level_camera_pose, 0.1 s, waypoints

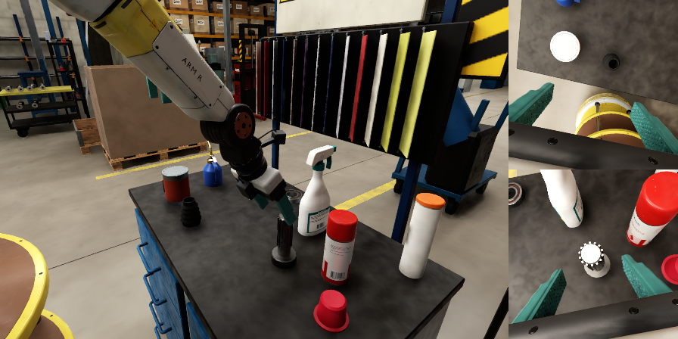R 50 343 558, 37 87 32, 65 0 -76, 81. L -272 112 805, 0 100 0, 57 0 -82, 110. Camera 514, 0 39 92, 100 1 0
R512586390537587532565500424081 L432528451500600500557500418110

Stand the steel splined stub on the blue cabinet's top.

R512587390537587532565500424081
